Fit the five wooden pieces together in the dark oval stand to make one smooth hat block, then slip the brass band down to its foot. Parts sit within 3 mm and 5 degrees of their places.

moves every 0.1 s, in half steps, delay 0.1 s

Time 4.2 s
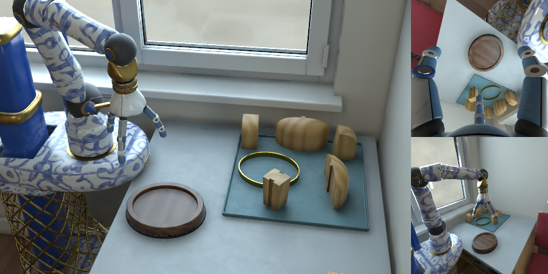C535 R449703533500600500518500598142t500418647i571541647m429541647e386634585

hold
R500496500
R500486500e500486500
R500472500e500470500
R500458500e500458500
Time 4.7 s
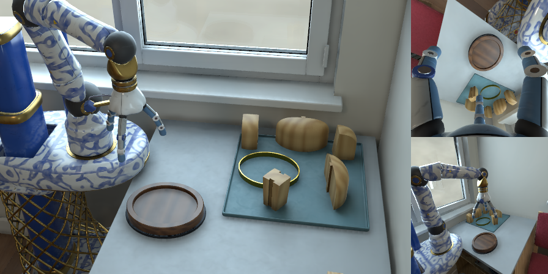C535 R449700533500600500518500598142t500418647i571541647m429541647e386632585

R500448500e500456500
R500446500e500456500
R500452500e500456500
R500454500e500456500
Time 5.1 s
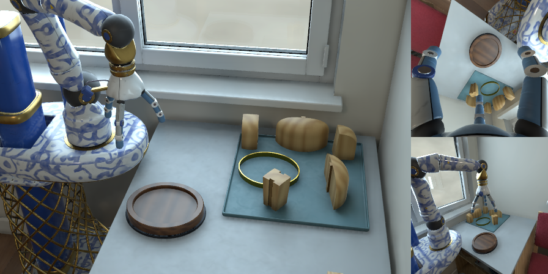C535 R449689533500600500518500598142t500418647i571541647m429541647e386622585

R500456500e500456500
R500458500e500456500
R500458500e500456500
R501456502e501456502
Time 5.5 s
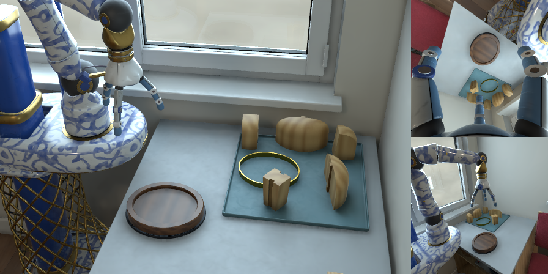C535 R449680533500600500518500598142t500418647i571541647m429541647e386613585

R501456502e501458502
R500460500e500458500
R499464498e499458498
R500472500e502458499
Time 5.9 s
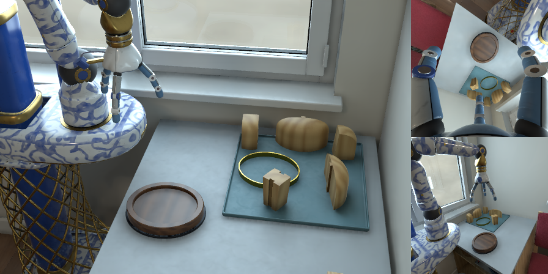C535 R449671533500600500518500598142t500418647i571541647m429541647e386604585

R500482500e500472500
hold
hold
R501500502
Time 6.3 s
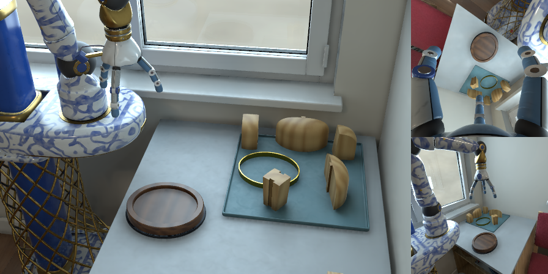C535 R449669533500600500518500598142t500418647i571541647m429541647e386601585

R509504508t500506500i495497500m505497500
R518512519t500512500i490494500m510494500
R533526535i490494500m510494500
R546538552498500501500t500509499i491495499m509495499
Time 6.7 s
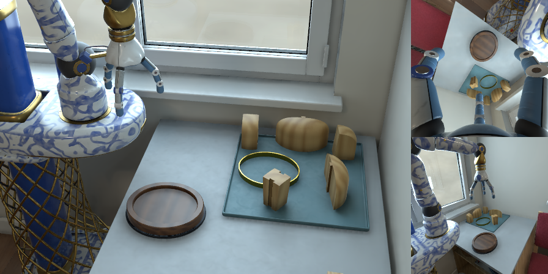C535 R453672537500600500518501598127t500428647i562536647m438536647e388600586

R559548565500500503500t500506500i491495500m509495500
R565552573t500506500i490495500m510495500
R568554576500498500500t500506500i490494500m510494500
R568554576500498500500t500507500i490494500m510494500
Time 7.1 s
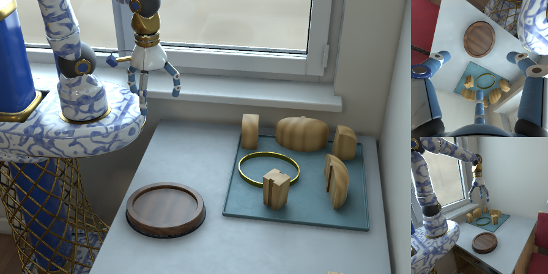C535 R466683552498600499518502598106t500436647i551530647m449530647e398598590

R568554576t500507500i490494500m510494500
R571556577498500501500t500508500i491495500m509495500
R568556576t500508500i496498500m504498500
R568554576500498500500t500509500i496498500m504498500
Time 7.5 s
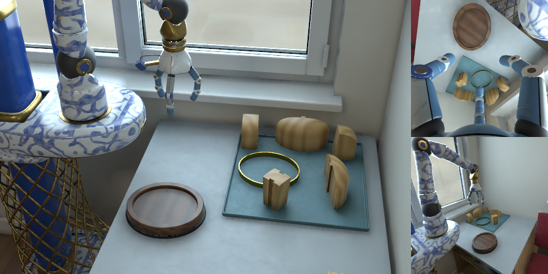C535 R480695568496600498517503598084t500445647i541524647m459524647e416598602

R569554575501498502500t500509500i498499500m502499500
R569554575t500501500i494497499m506497499
R571556577500498500500t500508499i485491497m515491497e577534562
R568554576500498500500t500501500i499499500m501499500
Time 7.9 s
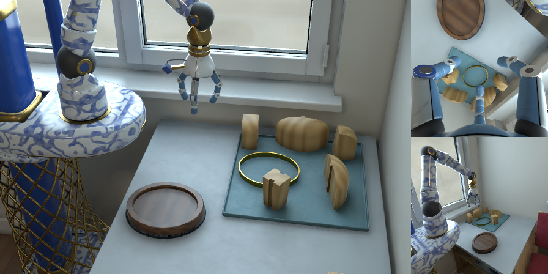C535 R494707584494600497516504599071t500452647i535521646m465521646e434603616

R569554578t500503500i504502501m496502501
R571554577500500500500
R569554575
R571556577500498500500e559554545
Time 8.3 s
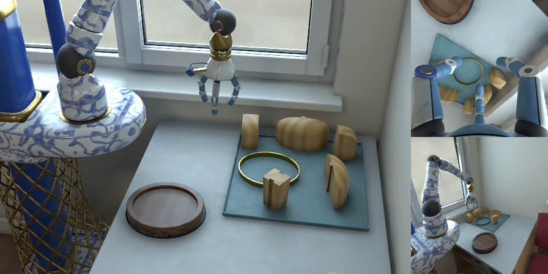C535 R508718600492600496516505599073t500455647i538522647m462522647e448613626

R571556577e556560545
R571556577502498499500e554564539
R568556576e553566535
R567556575500500500500
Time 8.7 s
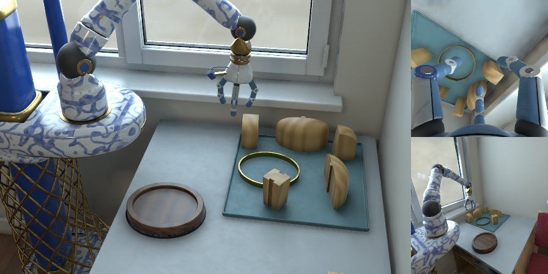C535 R524732618491599496515505599074t500455647i539522647m461523647e460627636

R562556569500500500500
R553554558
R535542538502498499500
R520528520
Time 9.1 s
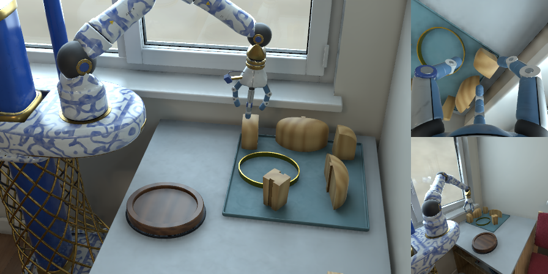C535 R533742629489599495514506599074t500455647i539522647m461523647e468640640

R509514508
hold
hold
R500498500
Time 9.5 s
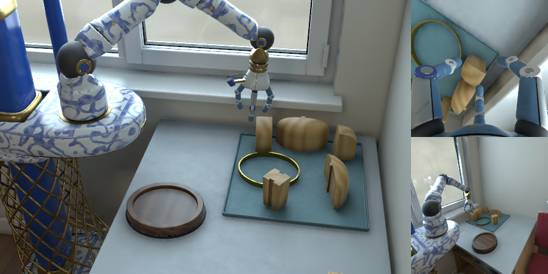C535 R533744629490599496514506599074t500455647i539522647m461523647e469641640

R500500500
R501508502
R501522502
R502546503502498499500
R502564503e517536505
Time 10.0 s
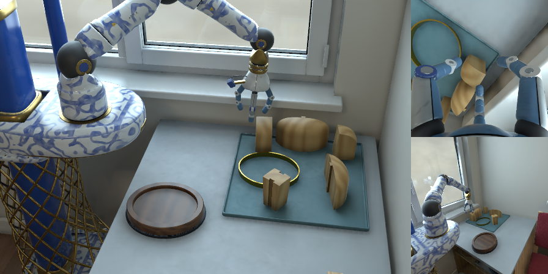C535 R534749630491599496513505599074t500455647i539523647m461523647e470644640

R501572502e519544505
R496584501e522554505
R489588499m493503507e524556504
R506504501500500500500t500501500i499500500m489505513
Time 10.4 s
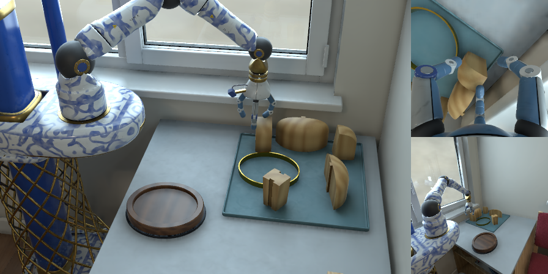C535 R537754631497600499513501599068t500455647i539523647m470519633e472647640

R503498500m486506518
Rm482508514
Rm477508510
Rm474509508
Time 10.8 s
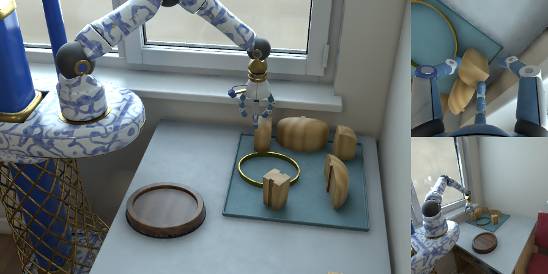C535 R537751631500600500513500599063t500456647i538523647m477517644e471644639

R499522498m471510507
R499520498m468511505
R500520500m466511504
R500518500m464512503
R500518500m462512502
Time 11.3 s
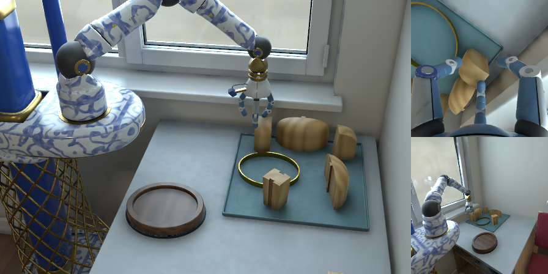C535 R537751631499600500513500599064t500456647i538523647m475518645e471644639

R500516500m460512501
R500516500m461511500
R500516500m464510499
R498514501m488504499
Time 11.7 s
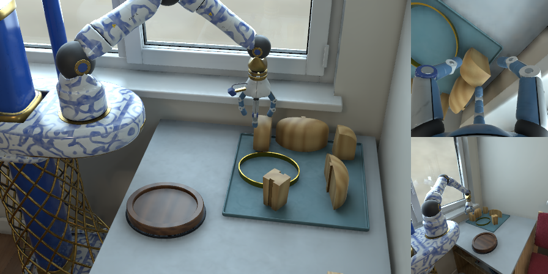C535 R537751630499600500513500599088t500456647i538523647m439528646e471643639

Rm511497501
Rm524493502
Rm524493501
Rm518493500
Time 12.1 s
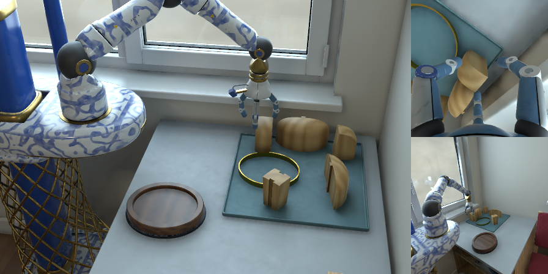C535 R537752631497600499513502599079t500456647i538523647m452526647e471645639

Rm513495499
R499498498m509496499
Rm507498499
hold
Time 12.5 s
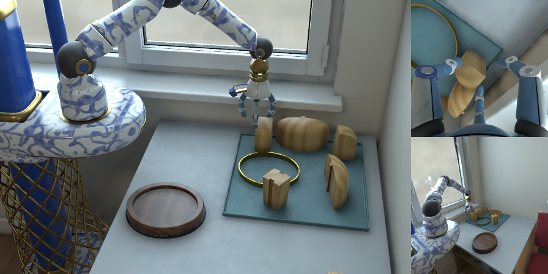C535 R537752630497600499513502599071t500456647i538523647m464522646e471645639

Rm502499499
Rm500499500
R500496500t500496500i504502500m495502500
R500488500500498500500t500491500i507504500m489505500
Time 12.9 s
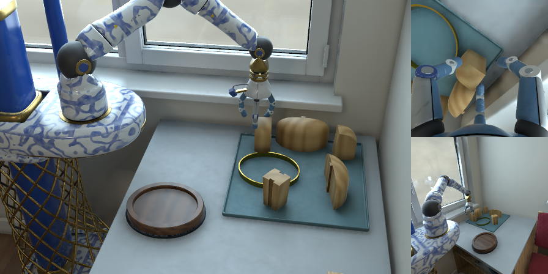C535 R537752630497600499513502599071t500455647i539523647m465521646e471645639

R500482500500494500500t500492500m488505500
R500484500500490503500m490504500
R502488499500486503500m496502501
R503490498500486503500
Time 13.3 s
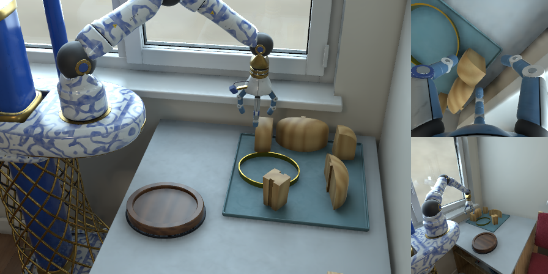C535 R537748630496600498507502600089t500448647i545526647m453527646e471643638

R503490498500486503500m501500500
R503490498498486504500e502506503
R503492498498486504500
R504494499500486503500
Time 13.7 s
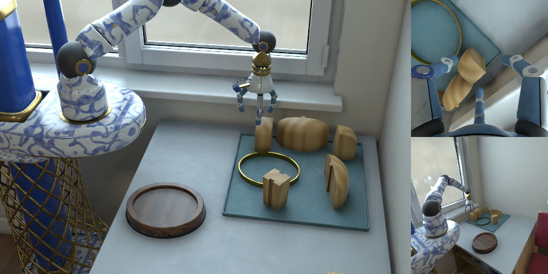C535 R538746630493600497496503600089t500448647i545526647m454526646e471644638

R503494498500486503500
R505494496500486503500
R505494496498486501500
R505496496498488501500
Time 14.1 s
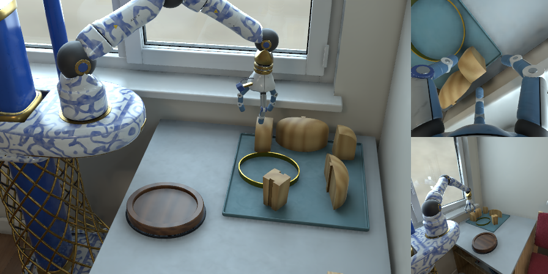C535 R539745629492600496486503599089t500447647i545526647m454526646e472644637

R505496496500488503500
R506496495498486504500
R509496493497484502500
R508498494498486501500
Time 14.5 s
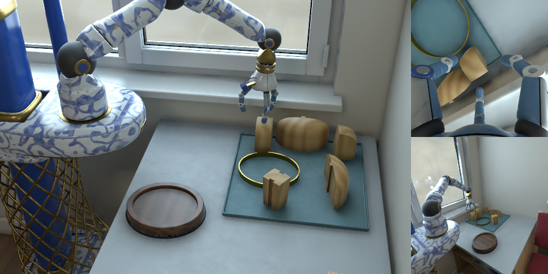C535 R540744628490599493476504597089t500447647i545526647m454526646e473646636

R508498494498486501500
R508500494500488503500
R508500497500492503500
R503500498498496501500
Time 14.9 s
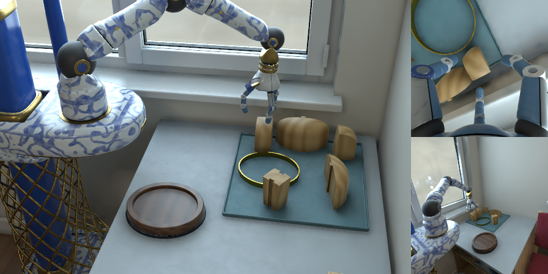C535 R541744627489599492468504595089t500447647i545526647m454526646e475647635

hold
hold
hold
R500510500502500499500
R500522500502500496500
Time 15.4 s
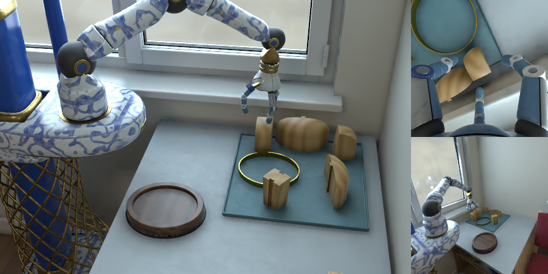C535 R542744627490599491467505594089t500447647i545526647m454526646e475648635

R502542499501500494500
R502560499501500494500
R500570500e513538507
R500566500e513540507
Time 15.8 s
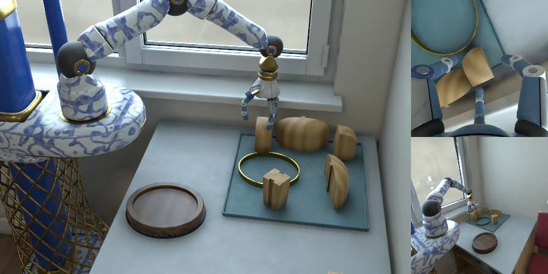C535 R542755627492599492467505594089t500447647i545526647m454526646e477653636

R500550500
R500532500
R500514500
hold
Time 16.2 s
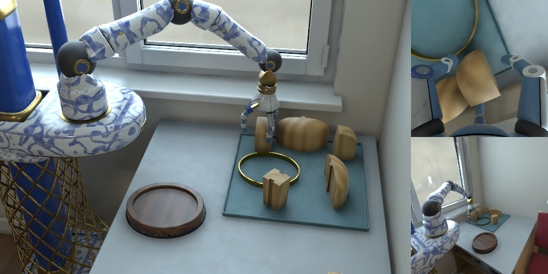C535 R542764627493599492467505594089t500447647i545526647m454526646e478658636

hold
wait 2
Rt500506500i496497500m505497500
Rt500511500i491494500m510494500
Rt500512500i490494500m510494500
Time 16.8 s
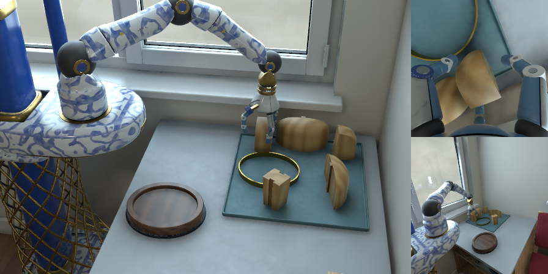C535 R542764627493599492467505594085t500450647i544525647m456525646e478657636

Rt500512500i490494500m510494500
Rt500499500i489494500m499500500
Ri489494500m498500500
Ri489494500
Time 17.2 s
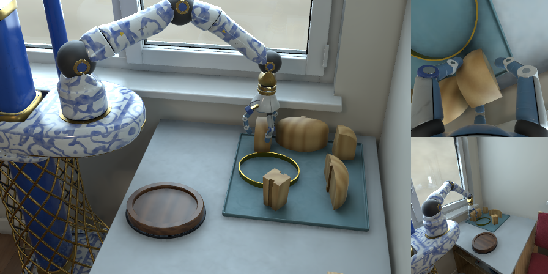C535 R542764627493599492467505594068t500456647i530517647m460524647e478657636

Ri489493500
Rt500509499i493496497m510494499
Rt500517496i486492492m520488495
Rt500523494i480488487m528484491
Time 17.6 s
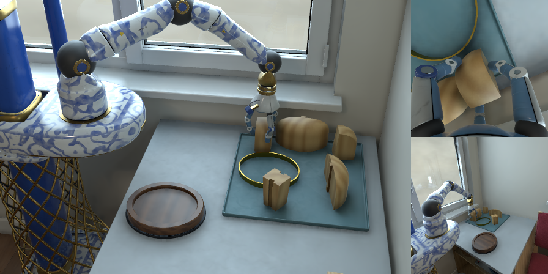C535 R542764627493599492467505594060t500457647i522513647m461523647e478657636

hold
Ri481489490m525483492
hold
R500494500i482490491
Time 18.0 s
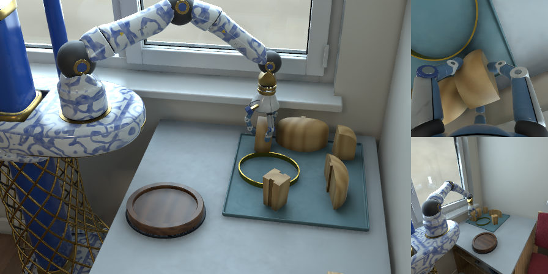C535 R542764627493599492467505594057t500458646i521512645m463524646e478657636

R500486500
R499470498
R497452500
R498448501
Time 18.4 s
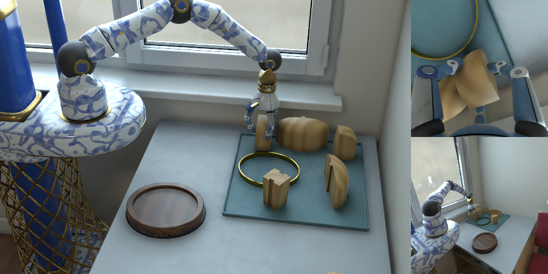C535 R542760627493599492467505594057t500458646i521512645m463524646e477653636

R500460500
R502478499
Ri483490491m523482492
R500496500
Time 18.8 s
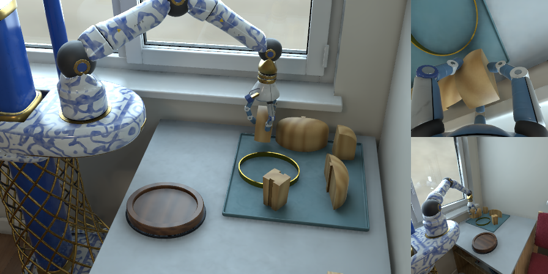C535 R542753627493599492467505594057t500458646i521512645m463524646e476650636

hold
hold
R493490495500502500500
R483482488500504500500
R461478470500514500500
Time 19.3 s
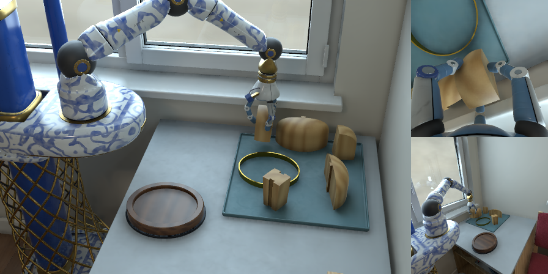C535 R541752626493599492468505595057t500458646i521512645m463523646e475648635

R442482452500524500500e472448499
R423486438500532500500e468444498
R415490434500538500500
R417494433500540500500i484490492m523481491
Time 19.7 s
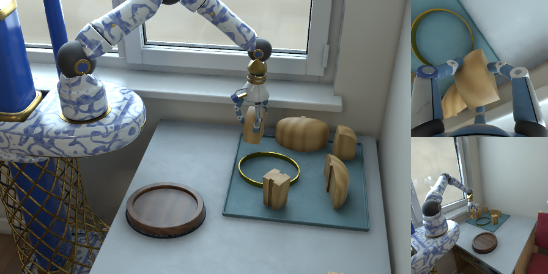C535 R528749616493600494486505599057t500458646i521512645m463523646e468636634

R420498434498540501500
R422500437498540501500
R423500438498540501500e482470484
R426500441498540501500e485476484
